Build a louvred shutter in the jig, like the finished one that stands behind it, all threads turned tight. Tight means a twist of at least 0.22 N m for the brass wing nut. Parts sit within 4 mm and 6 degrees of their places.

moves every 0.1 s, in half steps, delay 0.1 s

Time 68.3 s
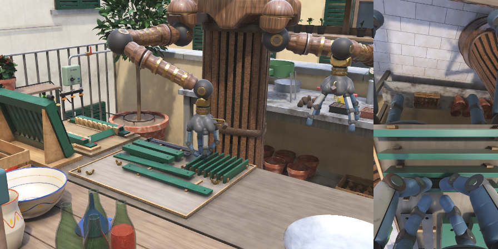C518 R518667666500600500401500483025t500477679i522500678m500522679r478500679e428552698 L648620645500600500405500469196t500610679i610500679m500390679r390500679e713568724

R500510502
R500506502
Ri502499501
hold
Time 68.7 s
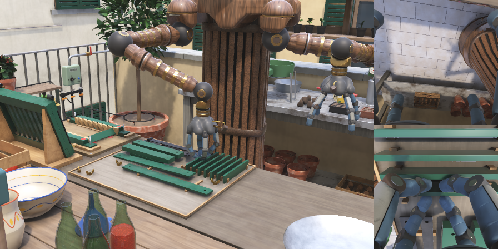C518 R517669666500600499401500483025t500478679i520501678m500522679r478500679e428554697 L648620645500600500405500469196t500610679i610500679m500390679r390500679e713568724

Ri503499502
Rt500502500i500499501m500498500r503500500
Rt500505500i497499501m500495500r505500500
Rr505500500
Rt500505500i496499501m500495500r506500500
Ri501499500m500499500r500500499
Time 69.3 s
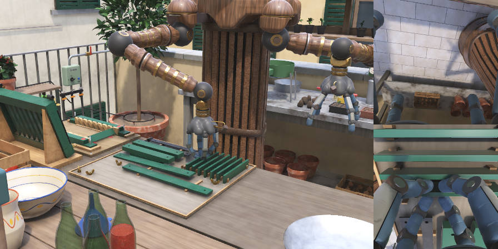C518 R517670666500600499401500483020t500481679i519501679m500520679r480500679e428554697 L648620645500600500405500469196t500610679i610500679m500390679r390500679e713568724

Rt500503498i495499497m501495497r506500496
Rt500506496i490500494m501490494r511499494
Rt500506496i488501494m501488494r513499494
R498494502t500505497i493502496m501492496r508498496
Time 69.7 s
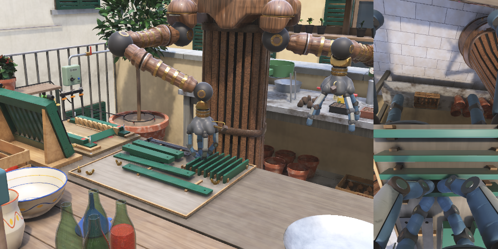C518 R518670666500600500401500483014t500483678i517499678m499517678r483501678e428554697 L648620645500600500405500469196t500610679i610500679m500390679r390500679e713568724

R498480502i494503497r507497496e502484498
R495462505m503494497e494472503 Le499502496
R467444513497500496500i494504497r507496497e460458530
R433436523497500492500e426454561
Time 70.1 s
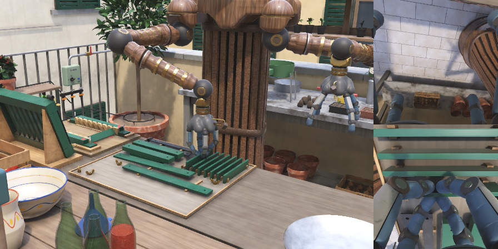C518 R517665666500600499401500483013t500484678i516499677m498516678r484502678e428551698 L648620645500600500405500469196t500610679i610500679m500390679r390500679e713568724

R402452534495500491500t500505497i493504496m503493496r507495496e403464588
R382474539492500489500t500507496i491504495m503491495r509494495e394474610
R376482539492500487500i490504494m503490494r511494494e395482628
R378484541494500487500i490505495m504490494r510494494e407482634
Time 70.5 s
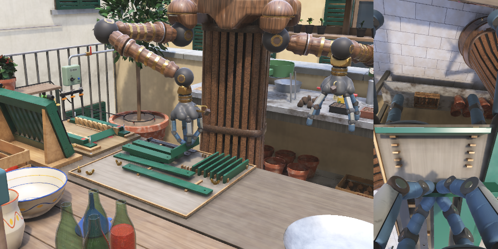C518 R502656671506600496402505483013t500484678i516499677m499516678r484502678e407542717 L648620645500600500405500469196t500610679i610500679m500390679r390500679e713568724

R380484541494500489500e418482640
R380482541492500489500e431484647
R381486545492500489500e444490651
R382488549494500487500e457490653
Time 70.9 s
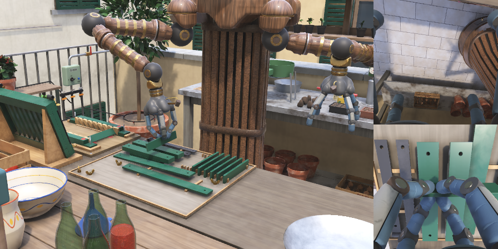C518 R472652680517598489403515482012t500484678i515499677m498516677r484501678e388538749 L648620645500600500405500469196t500610679i610500679m500390679r390500679e713568724

R382488555494500487500t500508496i491506495r510493495e470494651
R383490561492500487500e481502656
R384492567492498487500e491514657
R387494570492498487500e503522651
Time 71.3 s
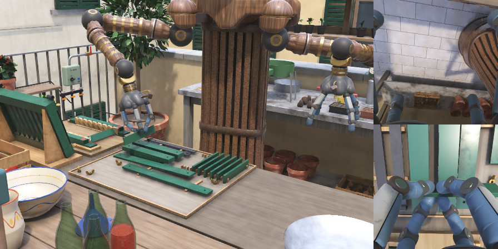C518 R449649690525595485404522481012t500484678i515499677m498516677r484501678e381536785 L648620645500600500405500469196t500610679i610500679m500390679r390500679e713569724

R389498574492500487500i491507495m505490495r510492494e514530641
R392500580492500489500e523538634
R396500583492500489500e529540625
R401504586492500487500e533540608
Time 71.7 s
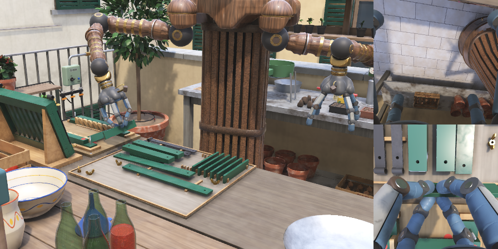C518 R421648708536591478408532479013t500484678i515500677m498516678r484501678e384543819 L648620645500600500405500469196t500610679i610500679m500390679r390500679e713569724

R403506590492498487500
R406508592494498489500i490507494m506490494
R406508594494500489500
R406506594494500487500e529536550
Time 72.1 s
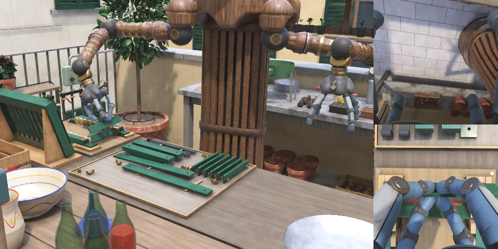C518 R400649728545585472411540476012t500484678i515500677m498516678r484501678e392553842 L647620645500600500405500469196t500610679i610500679m500390679r390500679e713568724

R413512587494498489500e521528533
R422520577495498491500e512532516
R443526556497498492500e507530505
R472532528e499524494
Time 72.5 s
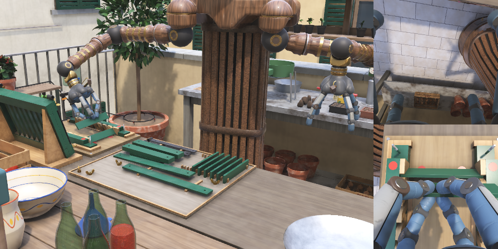C518 R380651747553578467416546473012t500484678i515500677m498516677r484501678e398561851 L647620645500600500405500469196t500610679i610500679m500390679r390500679e713569723

R491528509m507490494e497514492
R500512502502500502500e495502493
Ri492507495m508491495r508492495
Rt499505497i494505497m506494497r506494497
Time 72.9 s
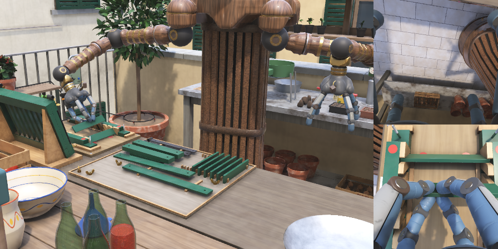C518 R376657751555577467417548473012t500484678i515500677m499516677r484501678e398565850 L647620645500600500405500469196t500610679i610500679m500390679r390500679e713568723

hold
R502500500498498500500
R504500499
R506502499498498498500
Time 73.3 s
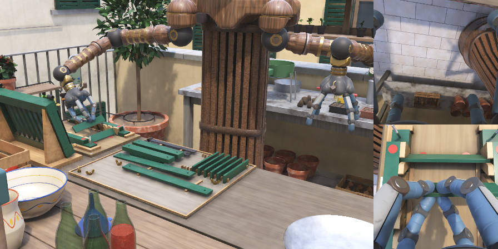C518 R376657751555577467417548472013t500484678i516500678m499516678r484501678e398565850 L647620645500600500405500469196t500610679i610500679m500390679r390500679e713568723

R506502501496498499500
R506504499
R508508497
R507508495
